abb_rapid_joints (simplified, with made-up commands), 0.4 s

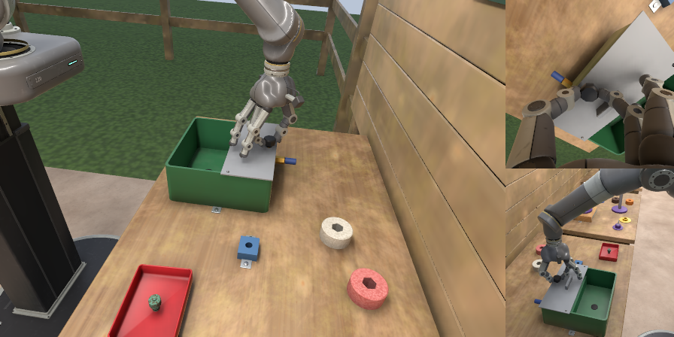R joints -33 54 -34 86 20 59 113, 675 105 151, 1 0 -100, -80 -60 -1, 27, tips 0 -27 175, 30 95 177, 0 24 178, -30 94 176. Torso joints 883. Base. Camera 693 -637 565, -6 82 -58, 99 12 6
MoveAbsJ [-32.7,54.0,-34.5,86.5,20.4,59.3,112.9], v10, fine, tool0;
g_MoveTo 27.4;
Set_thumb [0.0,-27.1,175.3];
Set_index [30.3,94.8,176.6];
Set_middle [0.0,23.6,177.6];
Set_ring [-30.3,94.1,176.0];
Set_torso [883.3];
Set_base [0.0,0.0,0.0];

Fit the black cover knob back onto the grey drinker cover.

MoveAbsJ [-39.3,58.7,-45.8,86.3,30.1,65.3,150.6], v150, fine, tool0;
g_MoveTo 29.0;
Set_thumb [0.0,-29.0,175.5];
Set_index [30.3,94.7,176.7];
Set_middle [0.0,25.3,177.7];
